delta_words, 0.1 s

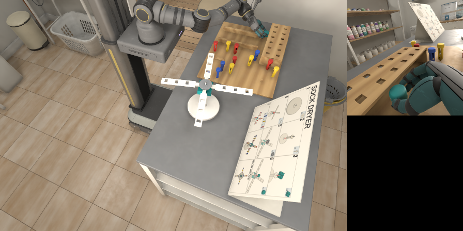R 439 814 963, 80 57 -17, -21 0 -98, 25, tips 12 21 104, 18 59 105, 3 57 105. Base. Camera 1717, -6 87 49, 100 7 0

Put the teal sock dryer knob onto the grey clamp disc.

R left 5 up 6 away 3 tipaway 0 close 15t501512497i499490498m500498499 B500500500
